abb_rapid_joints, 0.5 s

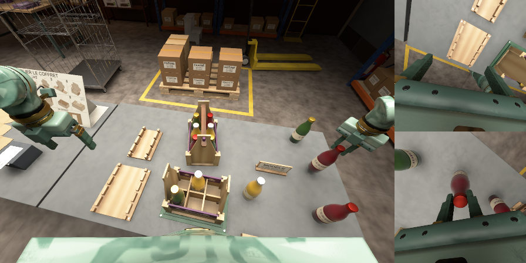R joints 93 73 -118 77 -105 75 -141, 414 -549 198, -1 -1 -100, -84 -55 1, 27. L joints 100 80 -104 120 120 -102 72, 358 381 310, 0 0 -100, 0 -100 0, 110. Torso joints 463. Base. Head 0 52. Camera 107 -1 693, 62 0 -78, 0 -100 0
T_ROB_R: MoveAbsJ [93.4,72.7,-118.1,77.4,-104.8,75.3,-141.2], vmax, fine, tool0;
T_ROB_R: g_MoveTo 27.0;
T_ROB_L: MoveAbsJ [100.4,79.7,-103.7,119.9,119.7,-101.5,71.6], vmax, fine, tool0;
T_ROB_L: g_MoveTo 110.0;
Set_torso [462.6];
Set_base [0.0,0.0,0.0];
Set_head [0.0,51.6];

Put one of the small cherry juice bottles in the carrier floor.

T_ROB_R: MoveAbsJ [103.6,75.8,-117.2,101.6,-116.1,87.5,-123.6], vmax, fine, tool0;
T_ROB_R: g_MoveTo 16.9;
T_ROB_L: MoveAbsJ [100.0,79.7,-103.9,119.8,119.1,-100.9,71.2], vmax, fine, tool0;
Set_torso [465.5];
